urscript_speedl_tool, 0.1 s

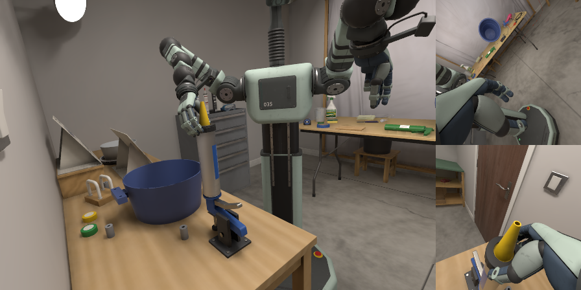R -47 96 598, 47 86 -18, -38 2 -92, 54, tips 11 5 104, 18 71 105, 4 71 105, -11 67 102. L 347 56 485, 0 100 1, -73 0 -69, 46, tips 13 -10 104, 20 -69 105, 5 -68 105, -8 -34 56. Base. Camera 433, -2 24 97, 100 10 0

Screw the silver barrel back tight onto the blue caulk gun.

speedl(in_tool([-0.001, 0.007, 0.000, -0.87, -0.01, 1.52]), a=5) # right
rq_move(132) # right
set_thumb([0.000, 0.000, 0.000]) # right
set_index([0.000, 0.000, 0.000]) # right
set_middle([0.000, 0.000, 0.000]) # right
set_ring([0.000, 0.000, 0.000]) # right
speedl(in_tool([0.004, -0.001, 0.002, 0.00, 0.00, 0.00]), a=5) # left
rq_move(108) # left
set_thumb([0.000, 0.000, 0.000]) # left
set_index([0.000, 0.000, 0.000]) # left
set_middle([0.000, 0.000, 0.000]) # left
set_ring([0.000, 0.000, 0.000]) # left
set_base([0.000, 0.000, 0.00])
